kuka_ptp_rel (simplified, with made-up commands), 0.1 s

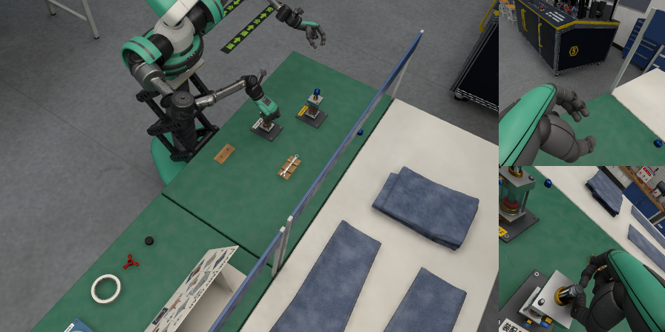R joints 94 20 -99 97 50 -72 82, 523 39 127, 0 1 -100, 100 8 0, 0, tips 19 36 106, 20 56 108, 7 45 64, -10 43 57, -22 41 52. L joints 58 99 -55 121 41 -53 131, 524 453 271, 70 -26 -67, -34 -94 1, 30, tips 15 -24 124, 24 -69 125, 6 -70 125, -10 -40 66, -21 -40 59. Torso joints 271. Base. Camera 1119 -1020 1574, -30 46 -84, 82 57 2

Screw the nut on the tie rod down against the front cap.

R: PTP_REL {A1 -0.38, A2 -1.86, A3 0.41, A4 -1.50, A5 0.08, A6 -3.95, A7 4.06}
R: SET_thumb({thumb_x -0.5, thumb_y 0.9, thumb_z 0.0})
L: GRIP(30.3)
